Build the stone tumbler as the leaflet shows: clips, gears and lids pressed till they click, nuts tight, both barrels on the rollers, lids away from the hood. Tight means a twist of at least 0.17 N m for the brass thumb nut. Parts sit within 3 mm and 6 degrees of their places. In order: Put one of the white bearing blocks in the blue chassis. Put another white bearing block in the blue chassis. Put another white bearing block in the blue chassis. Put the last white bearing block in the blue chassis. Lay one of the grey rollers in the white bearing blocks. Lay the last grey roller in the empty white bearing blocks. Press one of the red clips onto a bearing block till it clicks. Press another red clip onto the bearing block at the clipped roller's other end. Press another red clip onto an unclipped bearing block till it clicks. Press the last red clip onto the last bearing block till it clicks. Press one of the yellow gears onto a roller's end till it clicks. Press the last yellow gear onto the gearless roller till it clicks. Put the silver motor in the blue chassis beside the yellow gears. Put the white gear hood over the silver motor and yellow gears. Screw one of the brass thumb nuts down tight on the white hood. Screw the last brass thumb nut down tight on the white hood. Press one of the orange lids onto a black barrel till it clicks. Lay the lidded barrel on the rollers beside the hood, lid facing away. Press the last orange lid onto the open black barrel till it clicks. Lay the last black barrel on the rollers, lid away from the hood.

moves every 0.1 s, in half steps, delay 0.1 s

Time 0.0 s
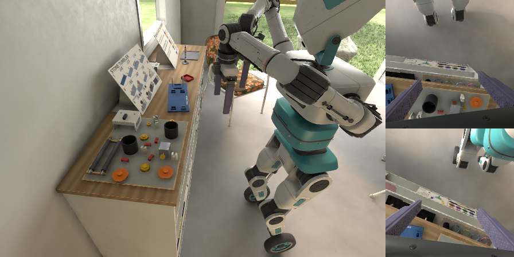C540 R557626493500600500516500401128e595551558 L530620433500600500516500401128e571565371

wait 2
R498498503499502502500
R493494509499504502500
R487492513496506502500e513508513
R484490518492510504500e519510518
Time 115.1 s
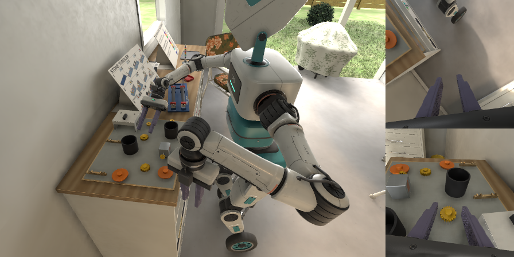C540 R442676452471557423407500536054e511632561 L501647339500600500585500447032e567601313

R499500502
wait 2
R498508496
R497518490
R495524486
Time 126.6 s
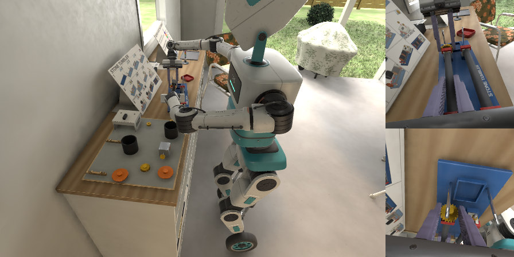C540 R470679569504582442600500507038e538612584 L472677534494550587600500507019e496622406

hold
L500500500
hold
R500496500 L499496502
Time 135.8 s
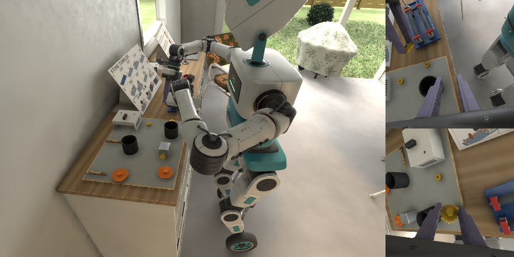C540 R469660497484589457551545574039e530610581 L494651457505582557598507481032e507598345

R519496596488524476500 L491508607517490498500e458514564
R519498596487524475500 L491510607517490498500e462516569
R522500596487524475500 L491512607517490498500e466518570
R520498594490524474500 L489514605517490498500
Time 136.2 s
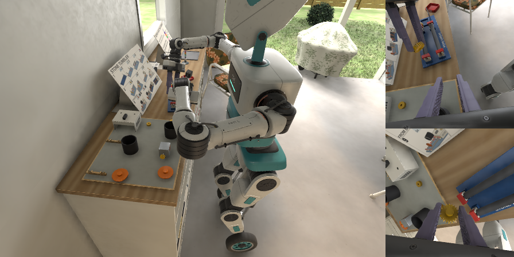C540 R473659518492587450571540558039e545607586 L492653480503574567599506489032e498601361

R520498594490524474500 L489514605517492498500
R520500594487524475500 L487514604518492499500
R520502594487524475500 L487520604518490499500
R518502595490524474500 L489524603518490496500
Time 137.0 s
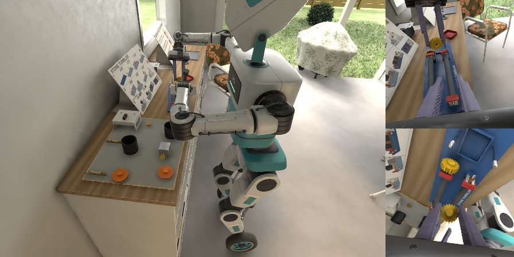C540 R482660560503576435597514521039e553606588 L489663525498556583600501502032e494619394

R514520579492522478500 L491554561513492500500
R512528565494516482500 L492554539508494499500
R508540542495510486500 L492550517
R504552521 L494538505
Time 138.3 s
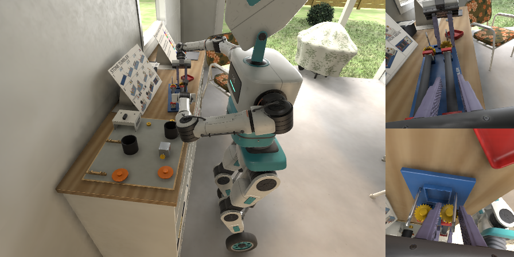C540 R485680575505571429600500507039e544612585 L487677535494550586600500507036e498630403

hold
L501500498500500500464
hold
hold
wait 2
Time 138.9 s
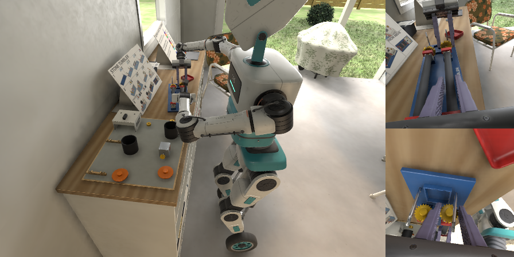C540 R485679575505571429600500507039e544612585 L487677535494550586600500507019e498630403

hold
hold
R499500494
R501500488
R502500484
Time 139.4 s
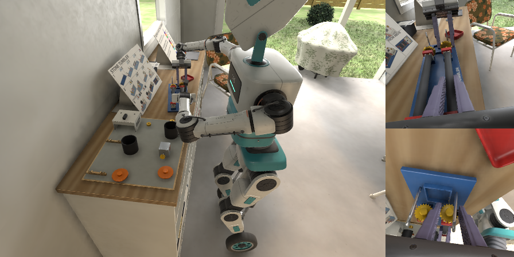C540 R485680574505571429600500507039e544612586 L487677535494550586600500507019e498630403

R502500481
R501500483
R500500487
R499500494
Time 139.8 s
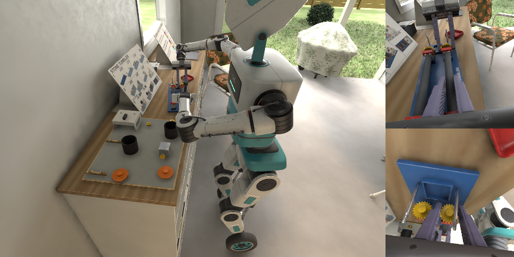C540 R485680571505571430600500507039e546611586 L487677535494550586600500507019e498630403

R500500497
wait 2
R499500494 L499500504
R500500490 L499500507
R501500486 L500500513
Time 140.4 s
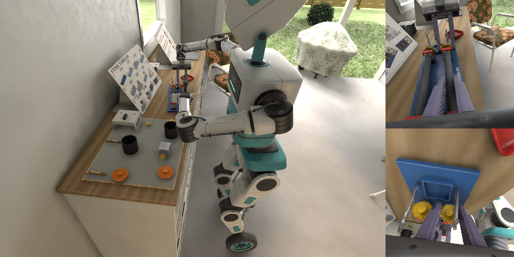C540 R485680571504571430600500506039e547611586 L487677535495550586600500506019e498630403

R500500480 L501500518
R500500477496498499500 L500500523
R500500477 L500500523
R499500482 L501500516
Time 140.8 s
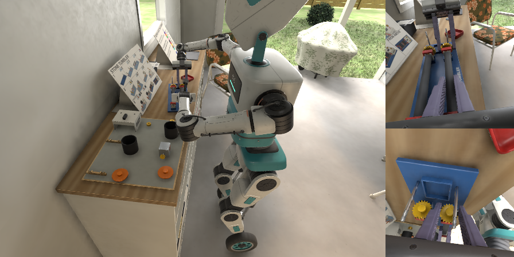C540 R485679571504572431600500505039e548610587 L487677535495552585600500506019e498629404

R499500489 L502500507
R498500496 L501500498
R498500503 L502500494504500501500
R501500506 L503500492
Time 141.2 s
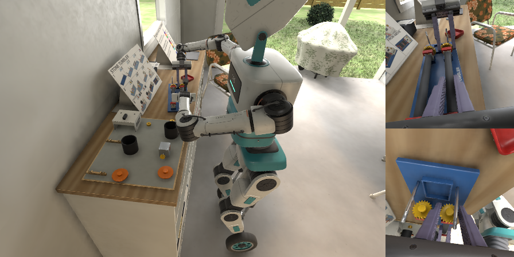C540 R485679570505570429600500507039e546611586 L487677535494551586600500507019e498630403

L502500494
hold
hold
R499500504 L500500497
R500500503502500501510 L500500500500500500513
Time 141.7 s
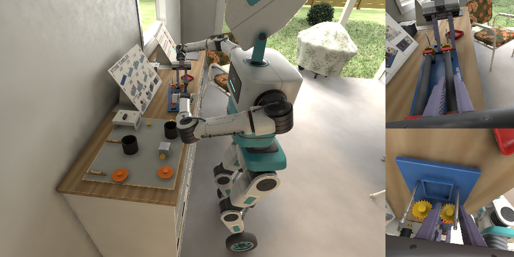C540 R485679570505570429600500507039e546611586 L487677535494550586600500507019e498631403

hold
L500500500
hold
R499498502 L499498502
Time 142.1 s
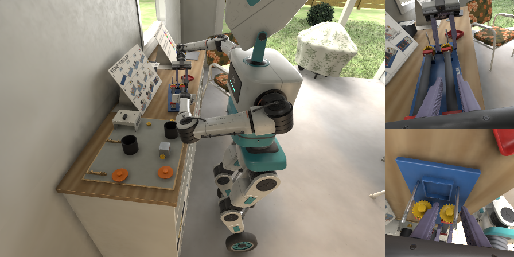C540 R485679570505570429600500507049e546611586 L487677535494550586600500507032e498631403

R498484506 L499482502
R498466509 L500462500e491474495
R498450499502496501500 L501444496
R498442480503490502500 L501436488497502500500
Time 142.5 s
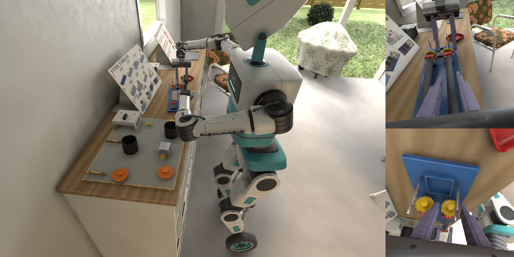C540 R485673571505571430600501508049e547609586 L487669535494550586600500507032e496626402

R495446451506482505500 L503436470494504501500
R493454424508478506500 L503442447490506503500
R492462410507476508500 L506454424488508503500
R492470405507476508504 L508466405485508503500
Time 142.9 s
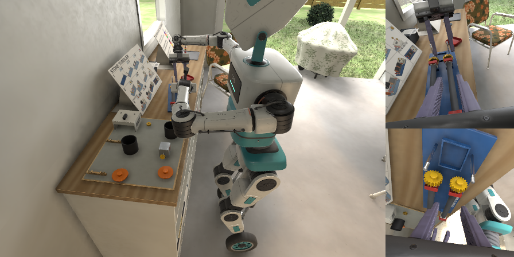C540 R483662554513576436596505526049e549607587 L489656521496557582600503503032e493615393

R493478401507474508500 L507476397484510505500e498450415
R490480399508474509500 L508480395484510505500e504454420
R490486399508474509500e459504491 L509486393483510502500e510464419
R490488399507476508500e450504486 L509490391483510502500
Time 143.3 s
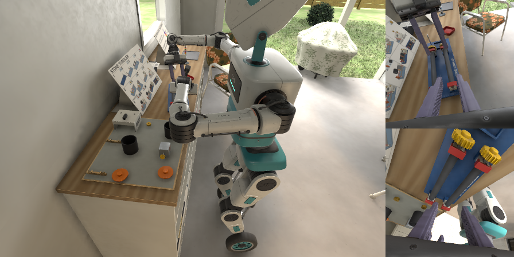C540 R482658534519580444590508543053e542608585 L490652501499565576600506497032e494606374

R490490399507476508500e445504483 L507492389482510504500
R492492400507474508500e436508475 L507492389482510504500
R489492400507474508500 L507492389482510504500
R489494400507476508505 L507494389482510504500
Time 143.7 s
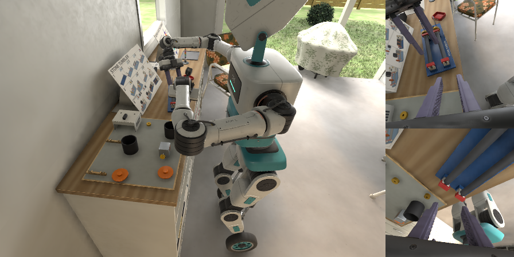C540 R479656512525585453579510560053e528610580 L492650476501574567599508489032e500601356

R490498399508476509500 L507496389480510502500
R490498399508476509500 L507496389480510502500
R489498400508476509500 L507496389483510502500
R487500399507476508500 L506498388483510502500e553488435
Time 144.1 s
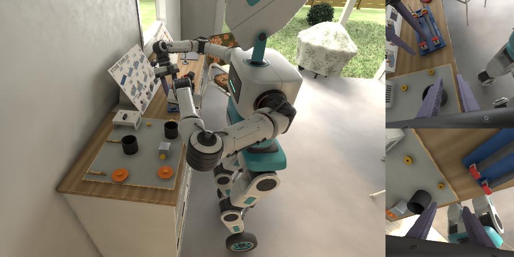C540 R477656490527589464566510574058e510611567 L494648452503582557598509481032e510599341

R487502399507474508500 L507498387482510504500
R489504400508474509500 L506498388482510504500
R489504400507476511500 L506500388480510502500
R487506399507476511508 L506500388480510502500
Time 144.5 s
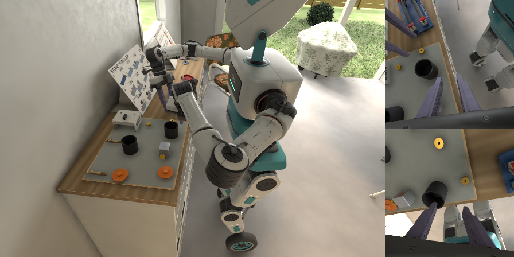C540 R475656468528593475550508586058e495609547 L495648428504589546596509473032e523597329

R487508399508476509500 L507498387482510504500
R487510399508476509500 L507498387482510504500
R486512401508476509500 L507500387482510504500e562494469
R486516403505476509500 L504500387482510504500
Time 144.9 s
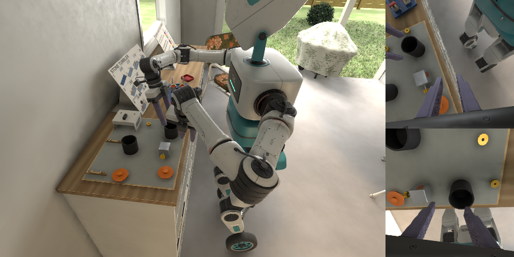C540 R472659445526596487532504595066e486607521 L497647403504594534593508465032e537597320

R487522406505476509500 L504500387482508504500
R488528415507476511500 L506500388480508502500
R491532437507480508500 L504500387480510502500
R494528462504484505500 L504500387482510504500
